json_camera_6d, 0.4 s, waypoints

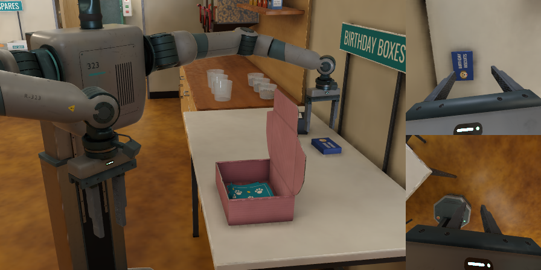R -196 190 840, 1 93 36, -68 27 -68, 44. L 486 -34 1658, 0 94 35, -96 10 -27, 106. Base. Camera 1474, -1 -93 -36
{"right": {"position": [-0.196, 0.190, 0.840], "rotation": [0.734, 0.234, -0.637, -0.679, 0.271, -0.683], "gripper": 0.044}, "left": {"position": [0.486, -0.034, 1.658], "rotation": [0.284, 0.335, -0.898, -0.959, 0.100, -0.266], "gripper": 0.106}, "base": [0.000, 0.000, 0.000]}

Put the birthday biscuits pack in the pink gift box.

{"right": {"position": [-0.196, 0.190, 0.839], "rotation": [0.737, 0.230, -0.636, -0.676, 0.268, -0.686], "gripper": 0.044}, "left": {"position": [0.530, -0.032, 1.669], "rotation": [0.174, 0.350, -0.920, -0.985, 0.077, -0.157], "gripper": 0.106}, "base": [0.000, 0.000, 0.000]}
